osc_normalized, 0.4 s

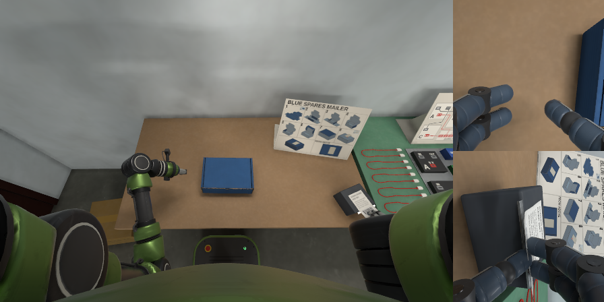R 262 -660 905, 90 34 -28, 26 10 96, 0, tips 0 -6 144, 12 6 147, -12 6 146. L 430 230 996, 30 1 -95, 0 -100 -1, 28, tips 0 23 146, 12 -22 146, -12 -22 146. Base. Head 0 60. Camera 100 -3 1771, 50 0 -87, 0 -100 0

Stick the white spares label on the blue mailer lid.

[-0.232, -0.080, 0.368, -0.045, 0.115, 0.000, 1.00, 0.000, 0.000, 0.000, 0.000, 0.000, 0.000, 0.000, 0.000, 0.000, -0.004, 0.000, -0.001, 0.000, 0.000, 0.000, 0.55, 0.000, 0.000, 0.000, 0.000, 0.000, 0.000, 0.000, 0.000, 0.000, 0.000, 0.000, -0.002, 0.000, 0.000]
